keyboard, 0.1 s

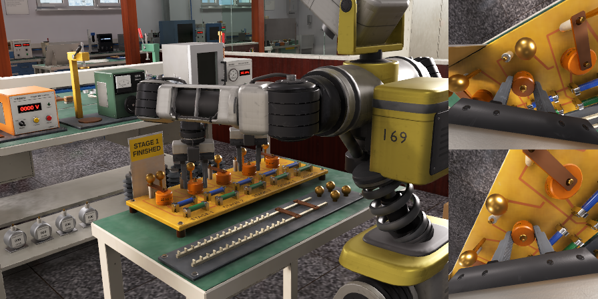R 61 432 1361, 0 100 0, 100 0 0, 43. L -94 431 1221, 0 100 0, 100 0 6, 43. Base. Camera 483, -1 27 96, 100 3 0

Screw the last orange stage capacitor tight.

R> q10 z15 L> q6 z15
